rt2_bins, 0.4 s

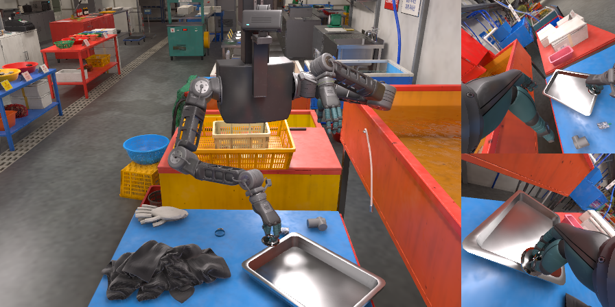R 584 -57 125, 0 0 -100, 91 42 0, 11, tips 15 33 124, 23 58 125, 6 60 125, -10 43 56. L 463 166 500, 0 0 -100, -100 0 0, 96, tips 15 12 123, 21 -106 124, 4 -106 125, -13 -107 122. Base. Camera 1792 -373 1004, -91 13 -40, 15 99 -2

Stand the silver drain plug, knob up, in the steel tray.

0 156 185 126 129 130 128 255 128 128 128 128 128 128 128 128 128 128 128 128 128 128 128 128 128 128 0 128 128 128 128 128 128 128 128 128 128 128 128 128 128 128
